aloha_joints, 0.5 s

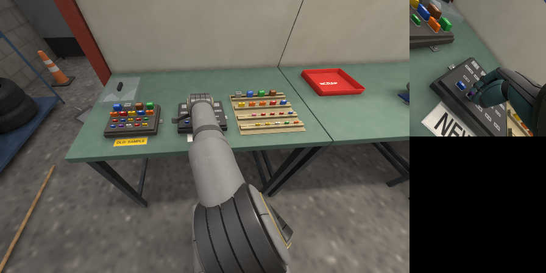R joints 62 -27 74 118 29 30 -2, 462 157 54, 9 0 -100, 99 6 9, 0, tips 12 32 104, 20 46 105, 5 45 105. Torso joints 403. Base. Camera 14 153 505, 62 -5 -78, -8 -100 0
[1.076, -0.468, 1.295, 2.054, 0.504, 0.525, -0.043, 0.00, 0.012, 0.032, 0.104, 0.020, 0.046, 0.105, 0.005, 0.045, 0.105, 0.403, 0.000, 0.000, 0.000]

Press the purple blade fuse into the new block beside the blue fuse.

[1.082, -0.462, 1.318, 2.081, 0.508, 0.494, -0.043, 0.00, 0.017, 0.070, 0.080, 0.016, 0.027, 0.095, 0.004, 0.026, 0.093, 0.403, 0.000, 0.000, 0.000]
